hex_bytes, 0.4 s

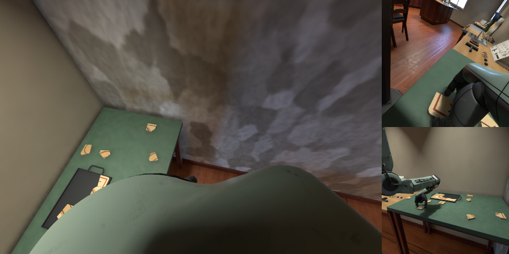R -301 922 -38, 17 99 -3, -13 0 -99, 35, tips 20 19 149, 19 93 150, 8 53 89, -14 49 79. Base. Camera 945, 0 85 53, 100 0 0

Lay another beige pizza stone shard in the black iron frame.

7F9801826800800800DB980082E7F780A7BE7F78007FB7D88007FA7DD800800800
